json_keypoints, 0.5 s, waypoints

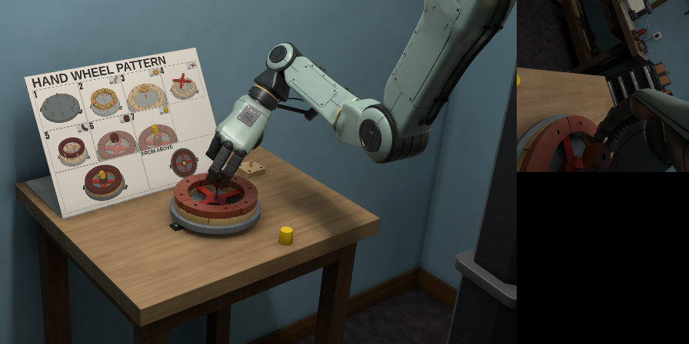R 565 142 107, 32 25 -91, -60 80 0, 28, tips 19 31 149, 31 78 149, 8 79 150, -13 52 68. Base. Camera -702 858 854, 75 -48 -45, -51 -86 6
{"arm": {"points": [526.3, 112.8, 216.8, 579.6, 122.9, 107.1, 550.6, 161.7, 107.2], "thumb": [19.3, 31.2, 148.6], "index": [31.0, 78.1, 149.4], "middle": [8.1, 79.4, 149.8], "ring": [-13.3, 52.1, 67.6]}, "base": [0.0, 0.0, 0.000]}

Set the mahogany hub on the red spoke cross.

{"arm": {"points": [543.3, 115.7, 216.8, 592.9, 131.7, 107.4, 572.8, 158.7, 107.4], "thumb": [20.4, 41.5, 146.3], "index": [30.0, 74.1, 148.4], "middle": [7.6, 74.4, 147.6], "ring": [-13.3, 52.2, 67.6]}, "base": [0.1, 0.0, 0.000]}
